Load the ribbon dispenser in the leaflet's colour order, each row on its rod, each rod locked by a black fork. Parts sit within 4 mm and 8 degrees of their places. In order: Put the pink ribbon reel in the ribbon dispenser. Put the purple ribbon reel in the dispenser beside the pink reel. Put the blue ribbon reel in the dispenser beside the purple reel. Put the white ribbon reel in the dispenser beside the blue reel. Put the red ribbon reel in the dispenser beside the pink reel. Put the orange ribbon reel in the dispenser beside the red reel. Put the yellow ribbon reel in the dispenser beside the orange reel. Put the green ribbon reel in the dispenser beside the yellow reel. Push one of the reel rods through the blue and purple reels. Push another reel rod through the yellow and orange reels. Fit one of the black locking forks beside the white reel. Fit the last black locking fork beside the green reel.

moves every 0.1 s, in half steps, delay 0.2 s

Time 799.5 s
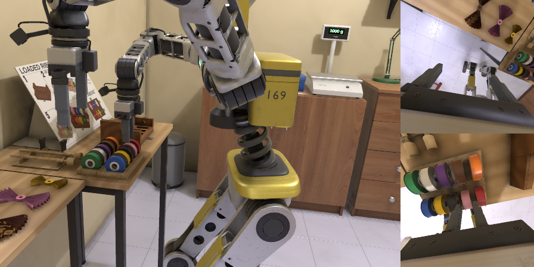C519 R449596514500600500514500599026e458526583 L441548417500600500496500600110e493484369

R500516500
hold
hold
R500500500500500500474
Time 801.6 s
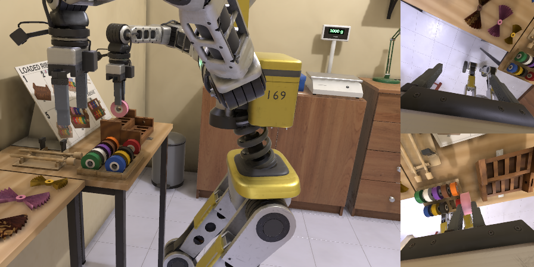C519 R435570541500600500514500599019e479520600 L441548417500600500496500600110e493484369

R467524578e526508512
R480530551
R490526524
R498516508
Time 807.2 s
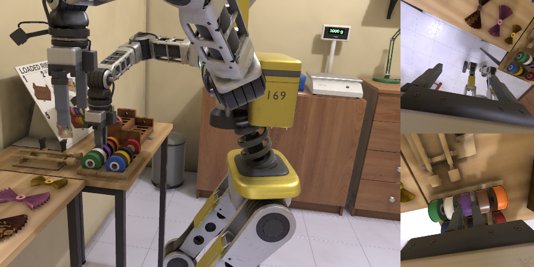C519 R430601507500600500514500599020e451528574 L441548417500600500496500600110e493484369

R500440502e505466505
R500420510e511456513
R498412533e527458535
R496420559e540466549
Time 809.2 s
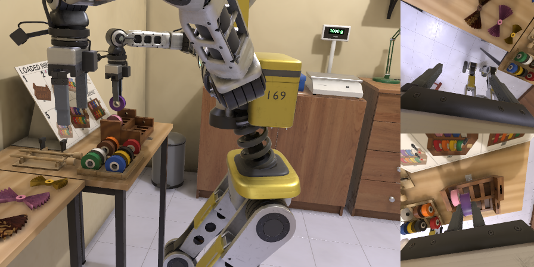C519 R429577570500600500514500599020e491524605 L441548417500600500496500600110e493484369

hold
R500510498
R500524498
R500544500
R500558500
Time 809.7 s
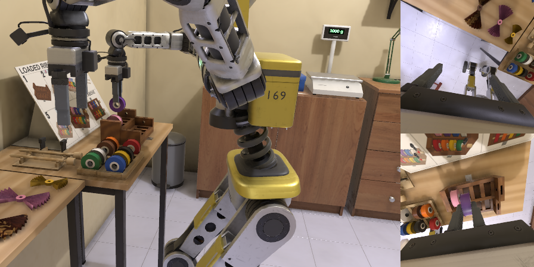C519 R429580570500600500514500599020e491524605 L441548417500600500496500600110e493484369

R500554500
R500542500
R500528500
R500518500
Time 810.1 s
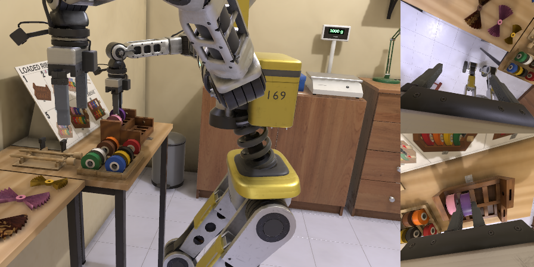C519 R429591570500600500514500599020e491527605 L441548417500600500496500600110e493484369

R500508500
R498504500500500500510
R498502500500500500506
R500502500
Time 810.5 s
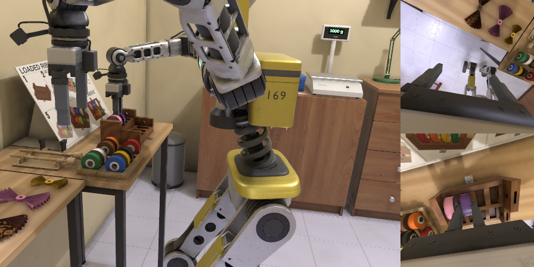C519 R429593570500600500514500599021e490527605 L441548417500600500496500600110e493484369

hold
R500498500
R500486500
R500470498
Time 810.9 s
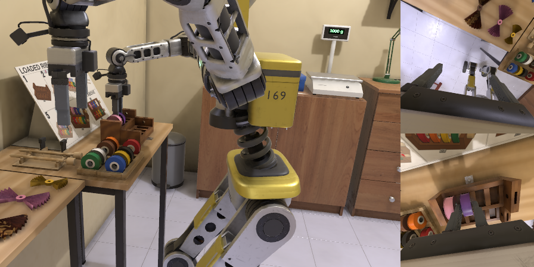C519 R429593570500600500514500599026e490527605 L441548417500600500496500600110e493484369

R503450488
R505440472
R512450439
R517468410e462480485
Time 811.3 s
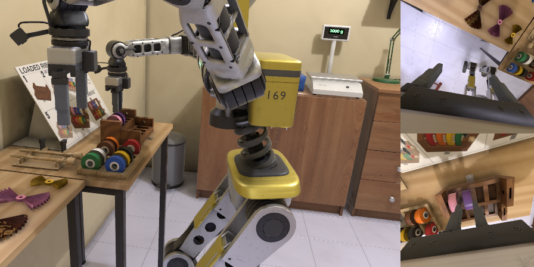C519 R429584567500600500514500599026e490526605 L441548417500600500496500600110e493484369

R521486394e450476478
R522498392e441484472
R522506392e436490466
R522508392e430488457
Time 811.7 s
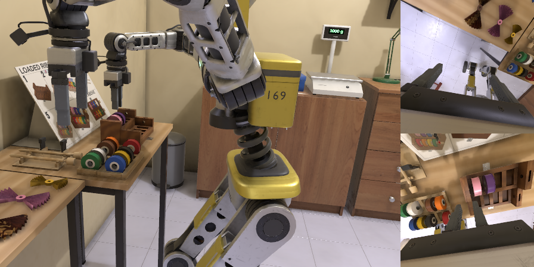C519 R433580546500600501514499599026e480522600 L441548417500600500496500600110e493484369

R522510392
R522512392
R520514392
R520514392
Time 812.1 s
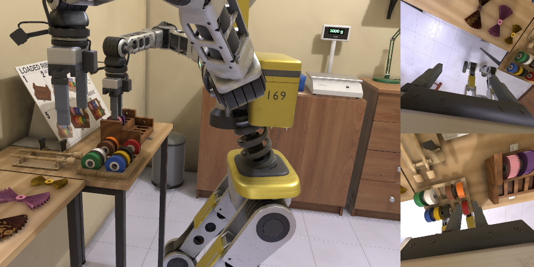C519 R438582523500600501514499599026e464520589 L441548417500600500496500600110e493484369

R522516392e434498416
R521520394498500501500e440500406
R519530404e450510408
R516536417e462516419
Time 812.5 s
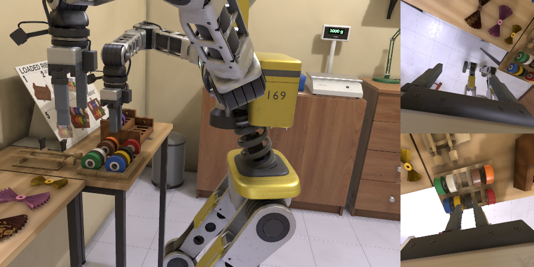C519 R443585499500600501514499599026e449519570 L441548417500600500496500600110e493484369

R511534445e477518443
R505528472
R502518492
hold
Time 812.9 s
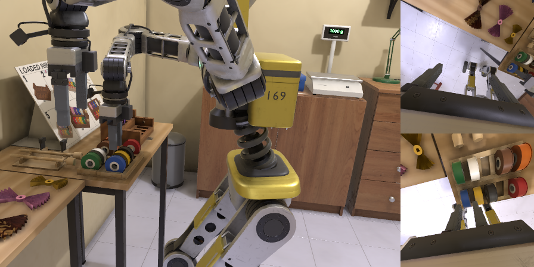C519 R445592487500600500514500599026e443523557 L441548417500600500496500600110e493484369

hold
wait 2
R500510500
R500520500
R500530502
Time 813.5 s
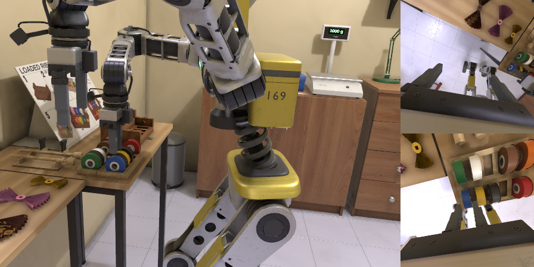C519 R445593487500600500514500599026e443524557 L441548417500600500496500600110e493484369

R500534500
R500528500
R500518500
hold
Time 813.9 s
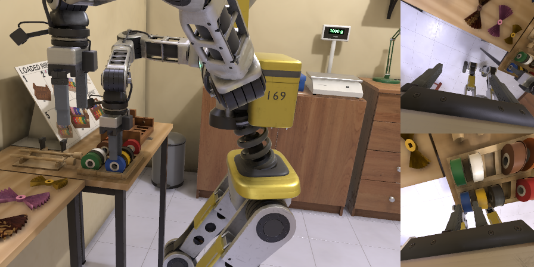C519 R445600487500600500514500599026e443528557 L441548417500600500496500600110e493484369

hold
R498500500500500500474
hold
R500500500
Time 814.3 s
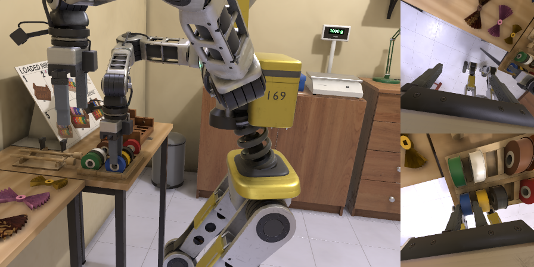C519 R445601487500600500514500599025e443528557 L441548417500600500496500600110e493484369

hold
R500498500
R500486500
R500468500
R497442503
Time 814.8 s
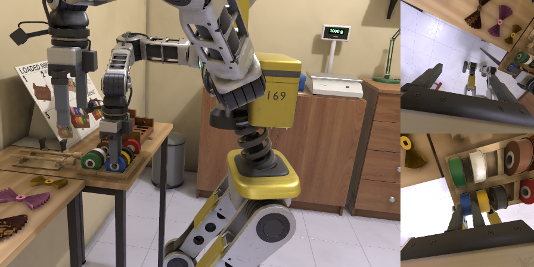C519 R445600487500600500514500599020e443528557 L441548417500600500496500600110e493484369

R495420511
R487412530
R480418551
R477430571
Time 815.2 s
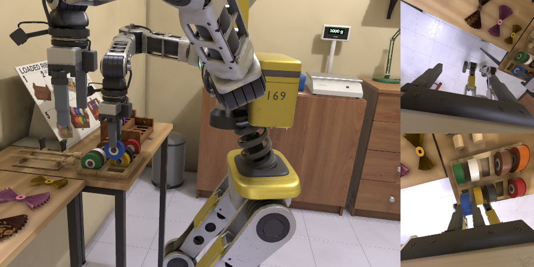C519 R443585490499600500514500599020e445520561 L441548417500600500496500600110e493484369

R477442581
R477454589e550482574
R479464596e557488573
R483472599
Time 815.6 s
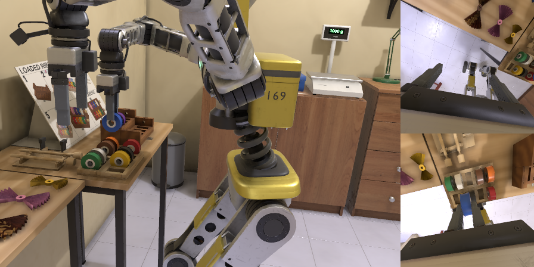C519 R438572506500600499514501599020e454515577 L441548417500600500496500600110e493484369

R484476601
R484482603
R486488603
R488492604
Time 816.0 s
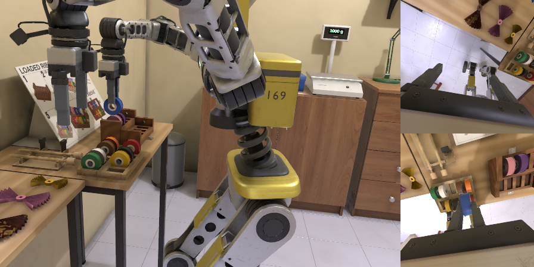C519 R435566528500600499514501599020e469516592 L441548417500600500496500600110e493484369

R488496604
R490504604
R490510602
R490516602
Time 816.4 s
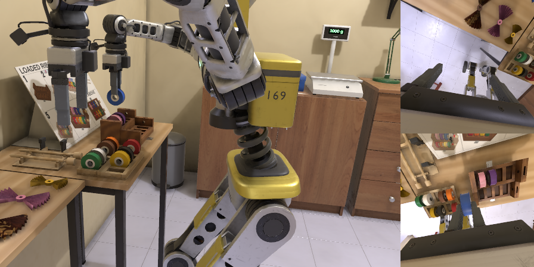C519 R432566551500600499514501599020e483521602 L441548417500600500496500600110e493484369

R491524599
R493534591
R494540577
R495536548
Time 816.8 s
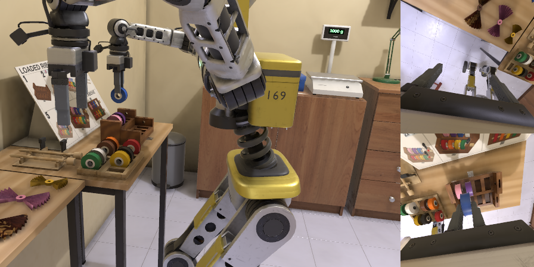C519 R431571572500600499514501599020e494525606 L441548417500600500496500600110e493484369

R497530522
R498516508
R500506502
hold
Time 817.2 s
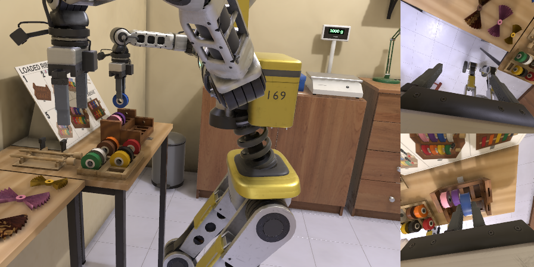C519 R430577579500600500514500599020e496526607 L441548417500600500496500600110e493484369

hold
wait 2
R500510500
R500524498
R502544499
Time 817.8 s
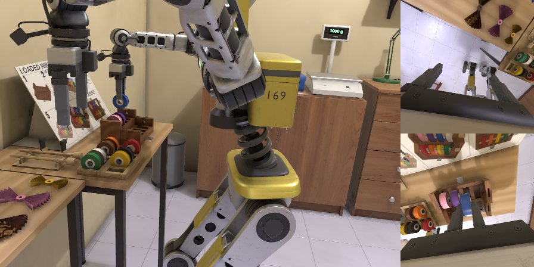C519 R430578579500600500514500599020e496526607 L441548417500600500496500600110e493484369

R502556500
R500554500
R500542500e496498499 Le500500500
R500528500
